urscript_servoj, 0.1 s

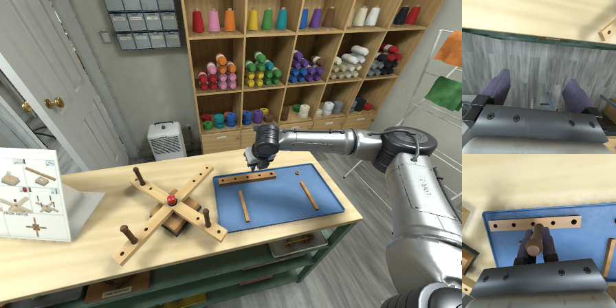R joints 90 79 -96 111 69 -75 -114, 484 -487 970, 31 -18 -93, -51 -86 0, 14. L joints 109 49 -102 92 -78 76 2, 595 270 1105, 21 -19 -96, -64 -77 1, 94. Torso joints 394. Base. Camera 216 -61 1470, 50 -54 -67, -73 -68 0
servoj([1.5646, 1.3864, -1.6798, 1.9305, 1.1972, -1.3013, -1.9956]) # right
rq_move(216) # right
servoj([1.8959, 0.8553, -1.7724, 1.6020, -1.3573, 1.3237, 0.0330]) # left
rq_move(0) # left
set_torso([0.394])
set_base([0.000, 0.000, 0.0000])

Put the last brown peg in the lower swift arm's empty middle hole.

servoj([1.5820, 1.2752, -1.6499, 1.8961, 1.2157, -1.3386, -2.0120]) # right
rq_move(254) # right
set_base([0.000, 0.000, 0.0001])
